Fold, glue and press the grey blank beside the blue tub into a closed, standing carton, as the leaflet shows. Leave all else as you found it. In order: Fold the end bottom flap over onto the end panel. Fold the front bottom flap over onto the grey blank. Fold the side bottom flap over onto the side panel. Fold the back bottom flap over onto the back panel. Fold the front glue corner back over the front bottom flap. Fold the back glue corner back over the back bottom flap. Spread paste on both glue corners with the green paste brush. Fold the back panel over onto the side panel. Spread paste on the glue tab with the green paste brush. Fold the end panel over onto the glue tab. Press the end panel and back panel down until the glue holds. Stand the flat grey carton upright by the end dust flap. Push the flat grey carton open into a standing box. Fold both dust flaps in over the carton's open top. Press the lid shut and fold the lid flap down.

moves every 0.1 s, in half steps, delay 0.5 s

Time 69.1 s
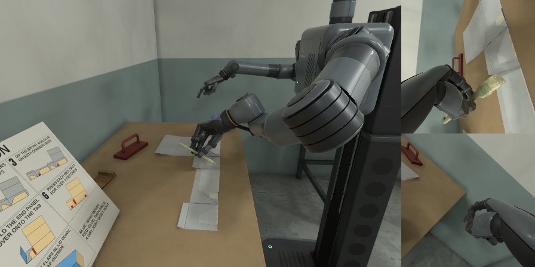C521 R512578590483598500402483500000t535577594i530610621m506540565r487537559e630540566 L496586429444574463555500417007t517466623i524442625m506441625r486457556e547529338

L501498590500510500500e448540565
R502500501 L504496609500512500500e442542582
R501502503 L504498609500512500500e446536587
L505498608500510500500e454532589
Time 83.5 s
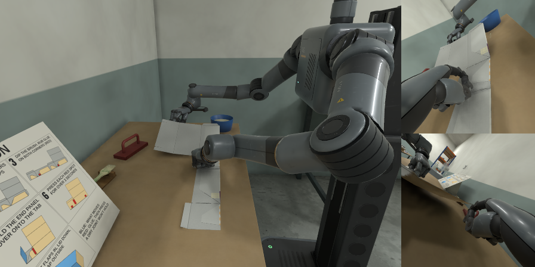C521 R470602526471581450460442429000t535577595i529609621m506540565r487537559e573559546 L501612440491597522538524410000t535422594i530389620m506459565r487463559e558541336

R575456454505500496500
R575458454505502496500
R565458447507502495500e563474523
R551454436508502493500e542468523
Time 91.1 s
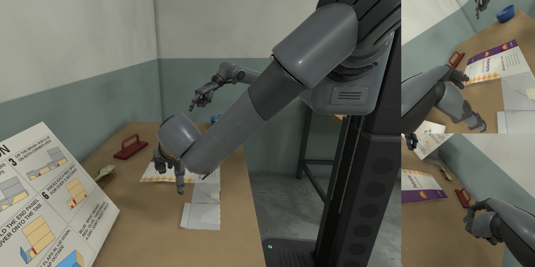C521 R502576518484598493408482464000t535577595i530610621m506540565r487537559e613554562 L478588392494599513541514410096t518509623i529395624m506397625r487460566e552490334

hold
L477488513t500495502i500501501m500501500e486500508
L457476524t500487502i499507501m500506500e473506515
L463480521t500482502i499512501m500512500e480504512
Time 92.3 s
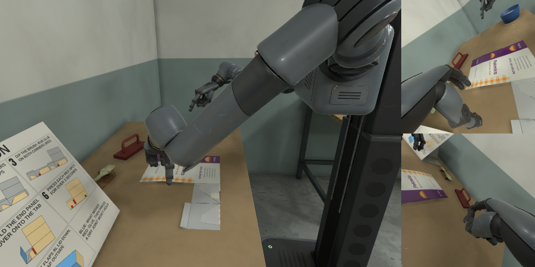C521 R502576518483598493408482464000t535577595i530610621m506540565r487537559e613554562 L472584396494599513541514410064t517492624i527413625m506410625r487460566e548491336

Lt500496500i500504500m500506500
Lt500497499i500503499m500502499
Lt500490498i500506499m500505499r500500498
Lt500499500i500500499m500501500r500500501
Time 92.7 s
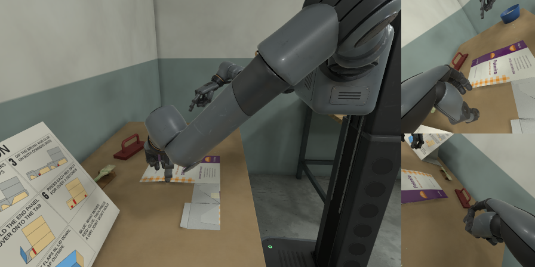C521 R502576518484598493408482464000t535577595i530610621m506540565r487537559e613554562 L472584396494599513541514410036t517479624i526427625m506425625r487460566e548491336

L497500501i500498500r500500501
L492500507499500502500
L480496516498500508500t500502500
R500500500 L466492529497500514500
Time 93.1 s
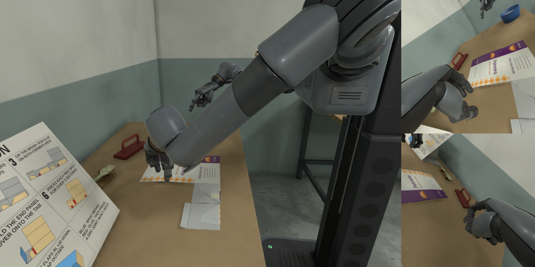C521 R502576518484598493408482464000t535577595i530610621m506540565r487537559e613554562 L472584396494599513541514410026t517474623i525433624m506431624r487459566e548491336

L451488544497498519500
L438484560499498522500
L432480570499496527500
L427474579500494530500
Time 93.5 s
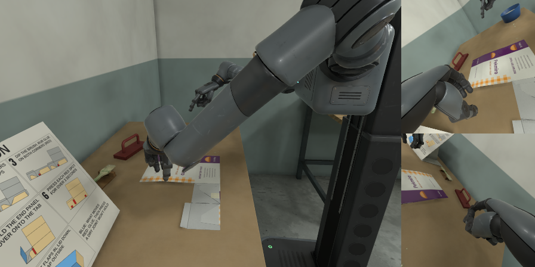C521 R502576518484598493408482464000t535577595i530610621m506540565r487537559e613554562 L471584397493599513541514410027t517475624i526431624m506431625r487460567e548491337

L424466589501490532500
L424460593502486530500
L429454593504482530500
L431450588506476526500
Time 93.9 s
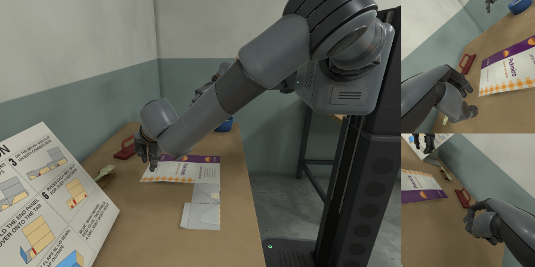C521 R502576518484598493408482464000t535577595i530610621m506540565r487537559e613554562 L457581410476597511539520410028t517476624i526431624m506431625r487459567e541495341

L440452577509472521500e475572534
L449452561510468515500e483582532
L457462541511464506500e488586534
L463470521510460499500e491580538
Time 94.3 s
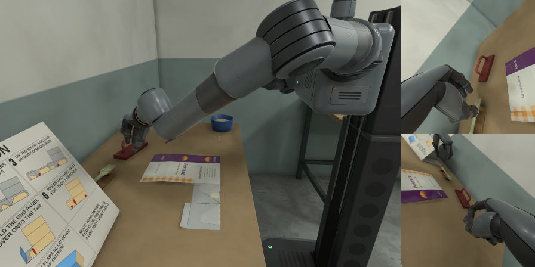C521 R502576518484598493408482464000t535577595i530610621m506540565r487537559e613554562 L441572429456589510542530415028t517476624i526431624m506431625r487459567e533504348

L472486501509460491500e498578538
L482502483509462484500e503576536
L492516468509462475500e510576535
L504530459509464471500e514572533
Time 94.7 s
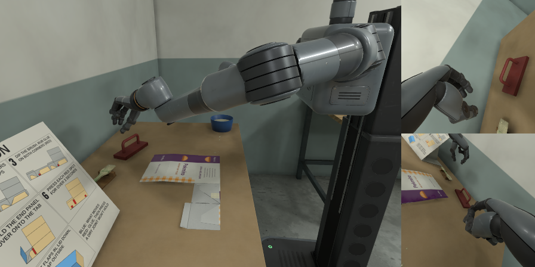C521 R502576518484598493408482464000t535577595i530610621m506540565r487537559e613554562 L429562442446584505558541429028t517476624i526431624m506431625r487459567e528519355

L514538458508470468500e516562529
L519544456507474467500e517554527
L526546457507478467500e518548526
L527546463506482469500e518542521
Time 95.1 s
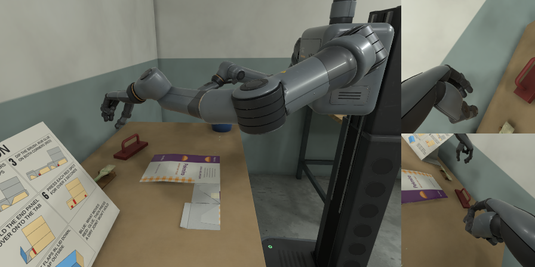C521 R502576518484598493408482464000t535577595i530610621m506540565r487537559e613554562 L425562440455589498577538449028t517476624i526431624m506431625r487459567e528531361

L527540471506488472500e515532519
L523532478505492478500e510524515
L516520484501494485500e509516509
L509512491
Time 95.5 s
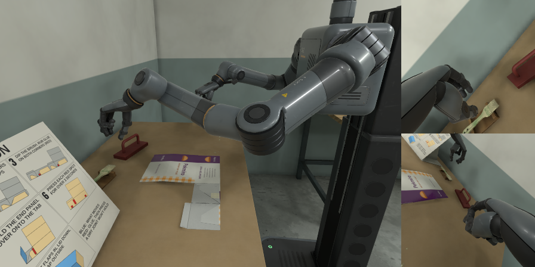C521 R502576518484598493408482464000t535577595i530610621m506540565r487537559e613554562 L430571431479598497593519469028t517476624i526431624m506431625r487459567e531544367

hold
L502500501500500500500
hold
hold
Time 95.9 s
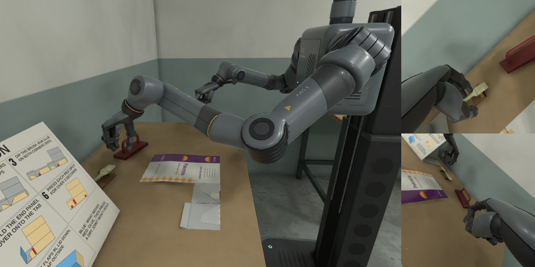C521 R502576518484598493408482464000t535577595i530610621m506540565r487537559e613554562 L436580425499600500597501478028t517476624i526431624m506431625r487459567e535553372

hold
hold
L501498498
L500498496
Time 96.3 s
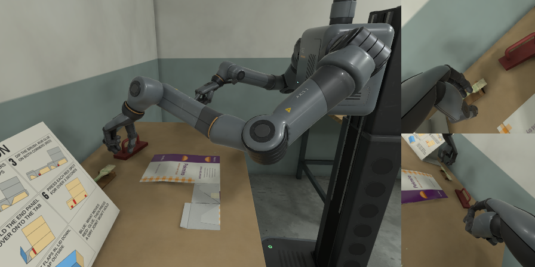C521 R502576518484598493408482464000t535577595i530610621m506540565r487537559e613554562 L436580424500600500598500478028t517476624i526431624m506431625r487459567e536553372

hold
hold
hold
L457514490
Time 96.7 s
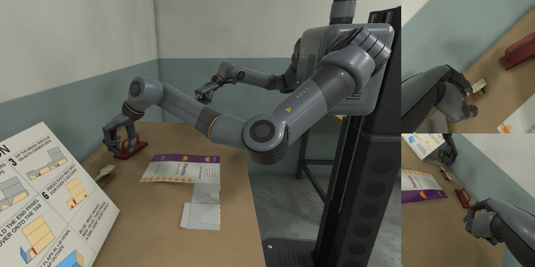C521 R502576518484598493408482464000t535577595i530610621m506540565r487537559e613554562 L436580424500600500598500478028t517476624i526431624m506431625r487459567e536553372

L415528481
L398532478501498498500
L404532480
L435518485e466448550
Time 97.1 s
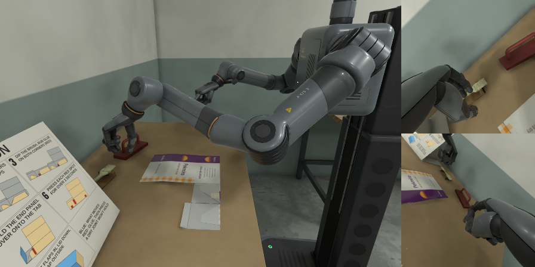C521 R502576518484598493408482464000t535577595i530610621m506540565r487537559e613554562 L436580424500600500598500478028t517476624i526431624m506431625r487459567e536553371

hold
hold
hold
L498526495499498502500
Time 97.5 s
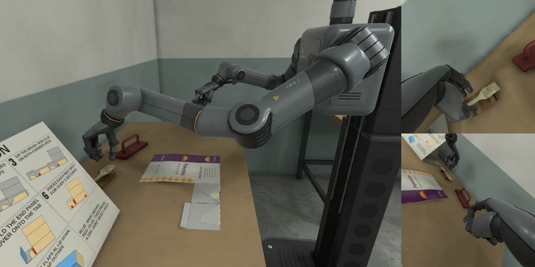C521 R502576518484598493408482464000t535577595i530610621m506540565r487537559e613554562 L418587420502600500598498478028t517476624i526431624m506431625r487459567e526543384

L498554495
L500566496500498500500
L501560498
L500552500
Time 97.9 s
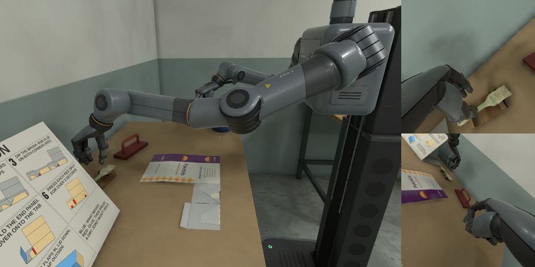C521 R502576518483598493408482464000t535577595i530610621m506540565r487537559e613554562 L415587420501600500598499478028t517476624i526431624m506431625r487459567e524540386

L500542500
L500524500
hold
R500500500
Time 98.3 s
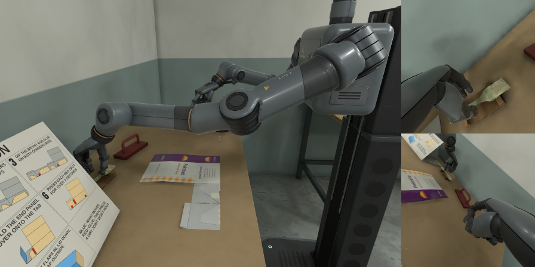C521 R502576518484598493408482464000t535577595i530610621m506540565r487537559e613554562 L415599419501600500598499480028t517476624i526431624m506431625r487459567e525542390

hold
L500504500t500497500i500501500m500503500
L500494500t500494500i500504500m500505500
L500486500m500505500
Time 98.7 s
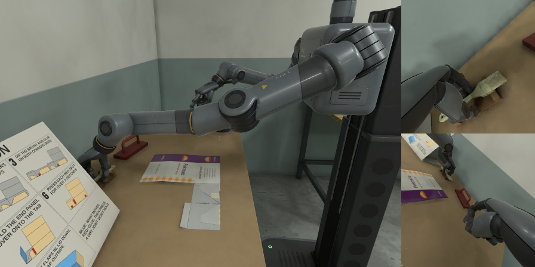C521 R502576518483598493408482464000t535577595i530610621m506540565r487537559e613554562 L415605419501600500598499480028t517476624i526431624m506431625r487459567e524542393

L500486500t500495500i500504500m500505500
L501494498t500496500i500504500m500505500
Lt500496500i500504500m500505500
Lt500496500i500504500m500505500
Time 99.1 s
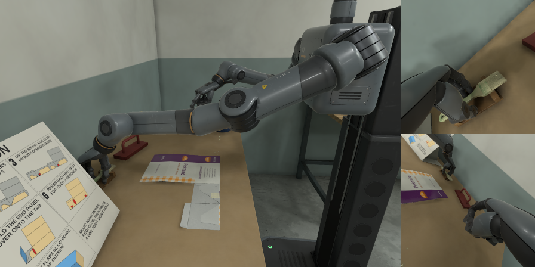C521 R502576518483598493408482464000t535577595i530610621m506540565r487537559e613554562 L415604419501600500598499480024t517474624i525432624m506434625r487459567e524542393

Lt500495500i500504500m500505500
L500496500t500501500i500504501m500500499
L503488499i500504500
L503474499t500494498i500501499m500504498
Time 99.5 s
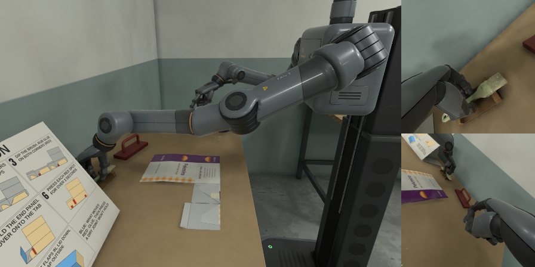C521 R502576518484598493408482464000t535577595i530610621m506540565r487537559e613554562 L415603419501600500598499480014t517469624i525437624m506439625r487459567e525542392

L500442500t501485496i500503498m500508498r500500498
L504416500t502478493i500506497m500510496r500500497
L540434494491500500500t502478493i499509497m500511496e524526447
L579468484483498502500t502480493m500511495r500500497e549558431
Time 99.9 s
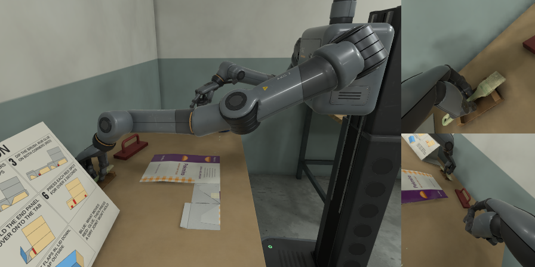C521 R502576518484598493408482464000t535577595i530610621m506540565r487537559e613554562 L415602419501600500598499480011t517469624i525441625m506441625r487459567e525542391

L601486478478496502500r500500497
L604486477477496501500
L605490480477496501500r500500497
L603490483477496501500
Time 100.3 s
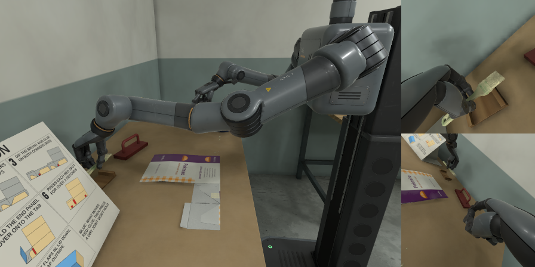C521 R502576518484598493408482464000t535577595i530610621m506540565r487537559e613554562 L418588418500600498598500480007t517465624i525440624m506442625r487459564e527544383

L604490481477496501500
L604490481476498498500m500512494r500499497
L604490484476496498500
L604490484477496501500
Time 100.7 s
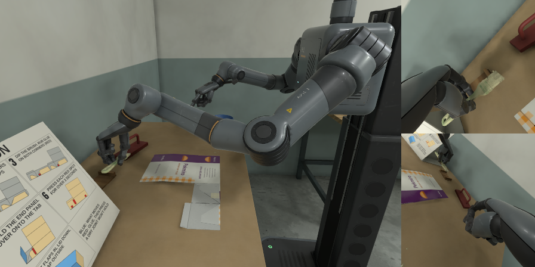C521 R502576518484598493408482464000t535577595i530610621m506540565r487537559e613554562 L439584412497598482599500483007t517465624i525440624m506442625r487459561e539555368

L604492484477496501500
R500500500 L605492482475496500500r500499499e536502467
L604490481475496500500
L603492483475496500500
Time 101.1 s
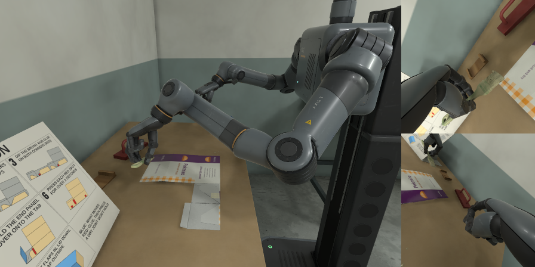C521 R502576518484598493408482464000t535577595i530610621m506540565r487537559e613554562 L461582407496594465599499486007t517465624i525440624m506442625r487459558e550560359

L603492486477496501500
L602494485477494501500
L586516488479496500500
L566540493485496499500
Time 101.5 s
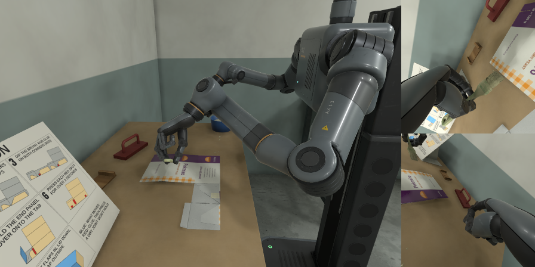C521 R502576518484598493408482464000t535577595i530610621m506540565r487537559e613554562 L483579403495586450599500489007t517465624i525440624m506442625r486458557e559561352

L537534495490498497500
L513514498
hold
hold
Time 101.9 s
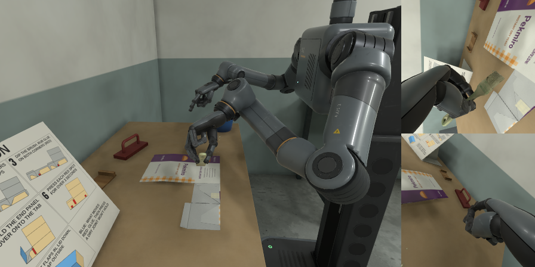C521 R502576518484598493408482464000t535577595i530610621m506540565r487537559e613554562 L502577400494578438600501492007t517465624i525440624m506442625r486457556e565562349

hold
hold
L506530501500506500500e536516501
L511558504500514500500e553516495
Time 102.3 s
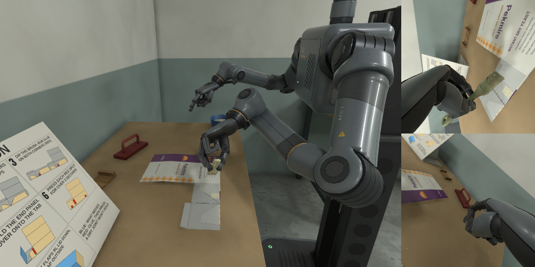C521 R502576518484598493408482464000t535577595i530610621m506540565r487537559e613554562 L508583399496574433600500493007t517465624i525440624m506442625r486457556e569562347

L511560501
L498544499502504501500
L467526502
L438512505
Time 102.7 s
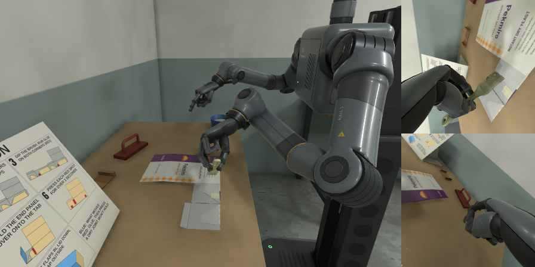C521 R502576518484598493408482464000t535577595i530610621m506540565r487537559e613554562 L508583399495574433600500493007t517465624i525440624m506442625r486457556e569562347

L424502506
L434500505
L493498501
L557498495t502481493m500513493e529494480
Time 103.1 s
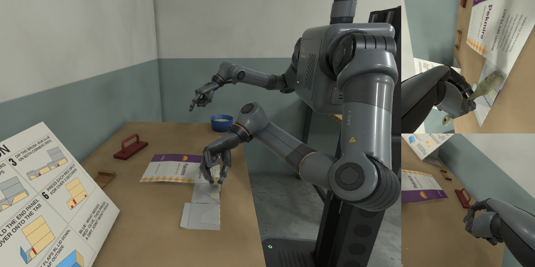C521 R502576518483598493408482464000t535577595i530610621m506540565r487537559e613554562 L507595399491575434599500487007t517465624i525441624m506442625r486457556e575565347

L592500493e549492470
L583498493e545494477
L517500498e509500496
L445502504498500499500e469504515
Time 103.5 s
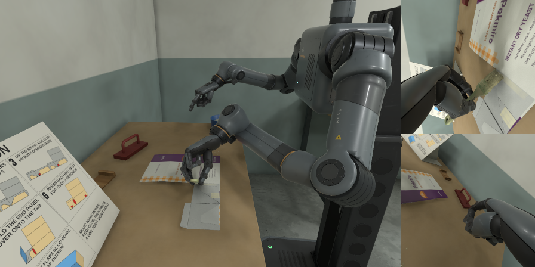C521 R502576518484598493408482464000t535577595i530610621m506540565r487537559e614554562 L496595400492575434599499487007t517465624i525441624m506442625r486457556e570566351

L408504507e447504526
L417502505
L483500502
L557498497
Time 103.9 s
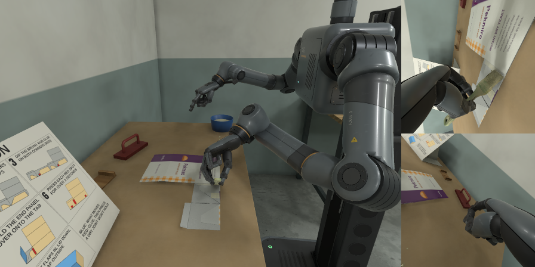C521 R503576518483598493408482464000t535577595i530610621m506540565r487537559e613554562 L509595399491575434599500486007t517465624i525441624m506442625r486457556e577564346

L593498492
L584498491
L517500498
L445502504e464500512
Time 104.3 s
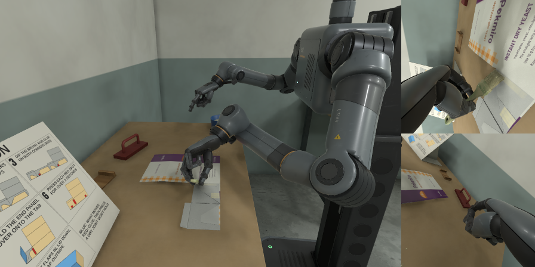C521 R502576518484598493408482464000t535577595i530610621m506540565r487537559e613554562 L495595400492574434599499487007t516466624i525442624m506442625r486457556e569565350

L409502507
L417502505
L486500501
L555498496
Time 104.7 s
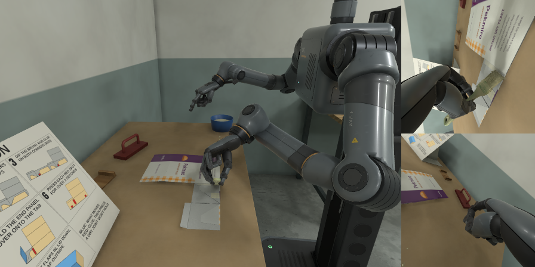C521 R503576518483598493408482464000t535577595i530610621m506540565r487537559e613554562 L509595399491575434599500486007t516466624i525441624m506442625r486457556e578565346

L592498493
L583498493e544492474
L519502499
L446502503
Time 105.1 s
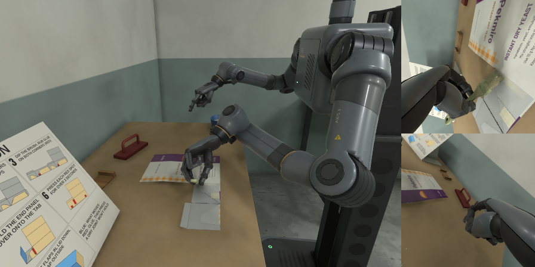C521 R502576518484598493408482464000t535577595i530610621m506540565r487537559e613554562 L494595400492574434599499487007t516466624i525441624m506442625r486457556e569565350

L409502507
L417502505
L486500501
L557498497e528496481
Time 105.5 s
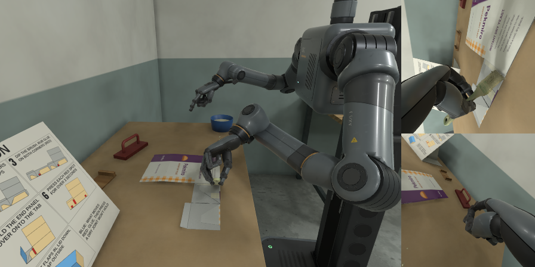C521 R502576518483598493408482464000t535577595i530610621m506540565r487537559e613554562 L510595399491575434599500486007t516466624i525441624m506442625r486457556e577565346

L592498493e549494470
L589494492e547494473
L555470496e531500489
L518446501e518514512
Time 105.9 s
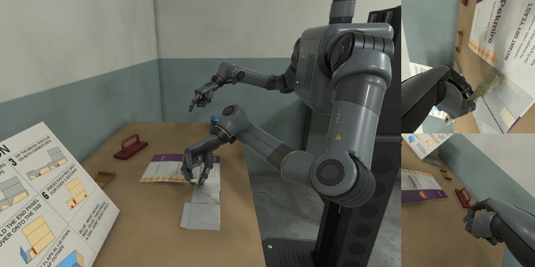C521 R502576518484598493408482464000t535577595i530610621m506540565r487537559e614554562 L496595400492574434599499487007t516466624i525441624m506442625r486457556e570566351

L499446502e515524527
L499460502e512524527
L500476500e507514515
Le502506505
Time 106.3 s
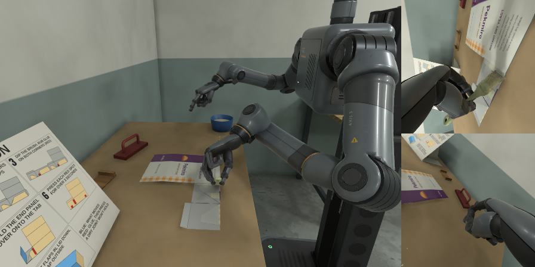C521 R502576518483598493408482464000t535577595i530610621m506540565r487537559e613554562 L512592399491575434599500486007t516466624i525441624m506442624r486457556e579565346

hold
hold
hold
hold
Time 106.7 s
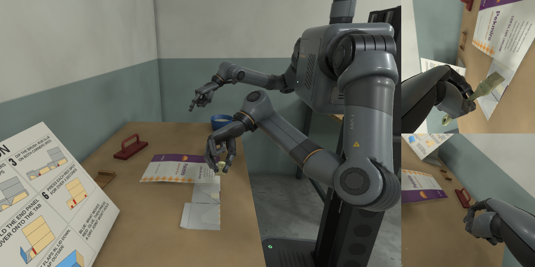C521 R502576518484598493408482464000t535577595i530610621m506540565r487537559e613554562 L512584399491575434599499486007t516466624i525441624m506442624r486457556e581569350

hold
Lt503481494m500513493
L499500502
hold
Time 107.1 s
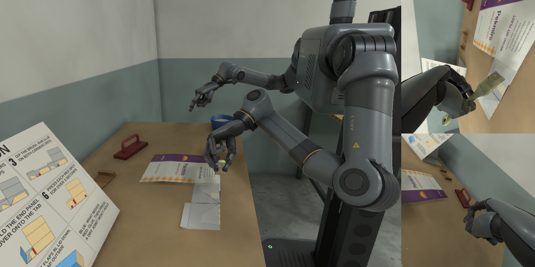C521 R502576518484598493408482464000t535577595i530610621m506540565r487537559e613554562 L512584399492574434599499487007t516466624i525441624m506442624r486457556e581569350

hold
hold
L489528499e521512512
L482554499e531516515
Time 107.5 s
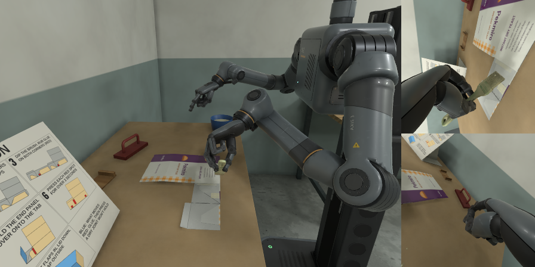C521 R502576518484598493408482464000t535577595i530610621m506540565r487537559e613554562 L512584399492574434599499487007t517466624i525441624m506443624r486457556e581569350

L487556500
L488544500
L465526501
L436508504
